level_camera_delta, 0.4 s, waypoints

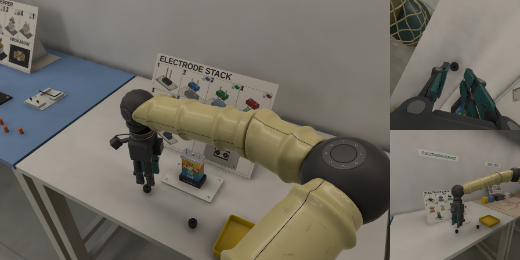R -131 666 604, 0 100 0, 19 0 98, 34. Base. Camera 744, 0 64 77, 100 -1 0

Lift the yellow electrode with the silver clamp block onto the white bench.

R591397527500528500511 B500500500
